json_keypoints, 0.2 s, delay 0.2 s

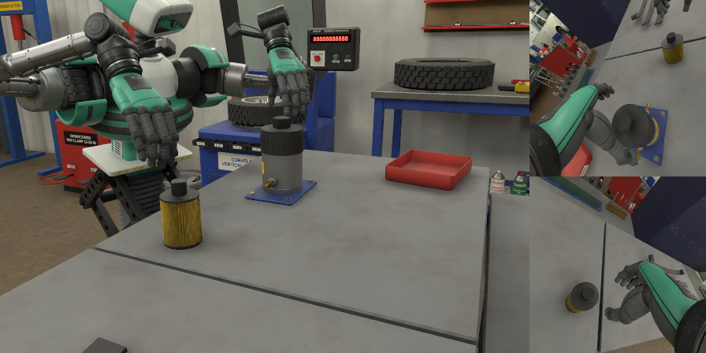R 594 -290 178, 0 1 -100, 100 -6 0, 54, tips 15 12 124, 21 81 126, 4 81 125, -12 82 122, -27 84 109. L 530 73 203, -1 -2 -100, -88 47 0, 96, tips 15 23 117, 21 -117 117, 4 -118 119, -13 -118 115, -28 -112 97. Base. Camera 1255 -670 369, -69 66 -30, 69 72 -2
{"right": {"points": [593.6, -291.4, 297.6, 557.0, -288.1, 177.6, 630.7, -292.5, 177.7], "thumb": [15.1, 12.4, 124.5], "index": [21.0, 81.3, 125.6], "middle": [4.1, 81.0, 125.4], "ring": [-12.4, 81.9, 121.7], "little": [-27.4, 83.6, 109.3]}, "left": {"points": [531.4, 75.2, 323.5, 478.7, 100.7, 203.7, 581.0, 46.0, 203.2], "thumb": [15.3, 23.0, 116.9], "index": [21.0, -116.7, 117.4], "middle": [3.9, -117.7, 118.9], "ring": [-12.6, -118.0, 114.8], "little": [-27.8, -112.0, 96.7]}, "base": [0.0, 0.0, 0.000]}

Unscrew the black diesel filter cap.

{"right": {"points": [592.9, -290.5, 297.5, 556.5, -287.3, 177.3, 630.3, -291.8, 177.6], "thumb": [15.2, 12.1, 124.5], "index": [21.0, 81.5, 125.6], "middle": [4.1, 80.8, 125.4], "ring": [-12.4, 82.2, 121.7], "little": [-27.3, 84.1, 109.3]}, "left": {"points": [530.8, 77.0, 316.9, 479.6, 105.1, 197.1, 578.9, 45.1, 196.7], "thumb": [15.3, 18.0, 119.9], "index": [21.0, -112.8, 120.4], "middle": [3.9, -111.7, 121.9], "ring": [-12.6, -113.0, 117.8], "little": [-27.8, -101.1, 103.6]}}
